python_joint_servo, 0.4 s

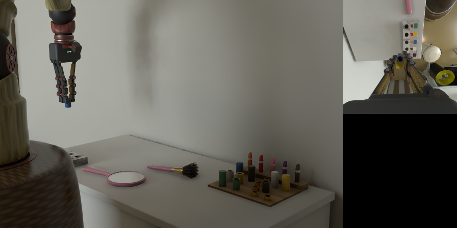R joints -47 34 22 66 -1 57 -43, 522 515 205, 1 -1 -100, -100 0 -1, 18. Torso joints 248. Base. Camera -308 -874 477, 67 71 -21, 73 -69 -1
arm.servo_j([-0.813, 0.594, 0.387, 1.157, -0.012, 1.000, -0.751])
arm.gripper.move(0.018)
torso.move(0.248)
base.move(0.000, 0.000, 0.000)

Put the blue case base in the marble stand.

arm.servo_j([-0.817, 0.561, 0.406, 1.195, -0.013, 0.977, -0.738])
arm.gripper.move(0.008)
